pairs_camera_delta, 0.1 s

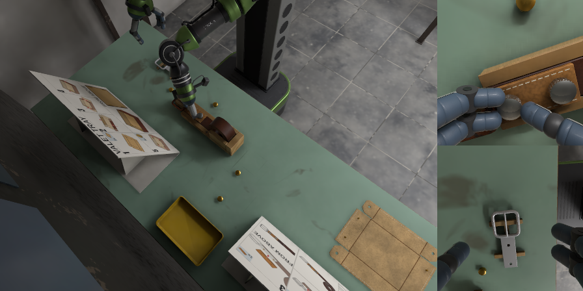R -246 -411 1004, 8 37 93, 67 -71 23, 80, tips 0 -49 146, 12 48 147, -12 48 147. L -101 -135 1004, 5 37 93, 39 85 -36, 14, tips 0 18 130, 12 -13 131, -12 -14 131. Base. Camera 903, -6 -38 -92

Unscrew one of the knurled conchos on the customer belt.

R: position x=+0 y=+0 z=+0 grip=+1 thumb thumb_x=+0 thumb_y=+0 thumb_z=+0 index index_x=+0 index_y=+0 index_z=+0 middle middle_x=+0 middle_y=+0 middle_z=+0 | L: position x=-1 y=+1 z=+0 rotation rx=-0.1 ry=-0.7 rz=-1.9 grip=-14 thumb thumb_x=+0 thumb_y=-7 thumb_z=-3 index index_x=+0 index_y=+2 index_z=-2 middle middle_x=+0 middle_y=+2 middle_z=-2 | base forward=+0 left=+0 turn_left=+0.0
